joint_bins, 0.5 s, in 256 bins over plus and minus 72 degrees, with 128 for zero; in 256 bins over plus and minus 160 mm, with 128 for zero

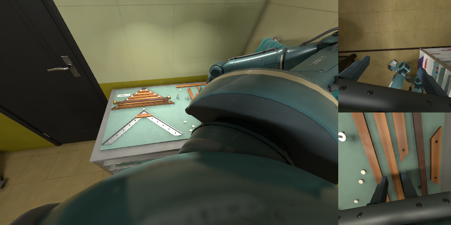R joints 63 117 -92 113 91 -61 -143, 202 -556 54, 0 0 -100, -66 -75 0, 31. L joints 98 97 -78 121 -81 107 -123, 302 435 238, 1 0 -100, 52 -85 0, 110. Torso joints 266. Base. Head -51 48. Camera 79 -61 504, 42 -52 -75, -78 -63 0

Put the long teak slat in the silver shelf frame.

126 122 122 121 128 136 127 72 128 128 128 128 128 128 128 255 128 128 128 128 128 128
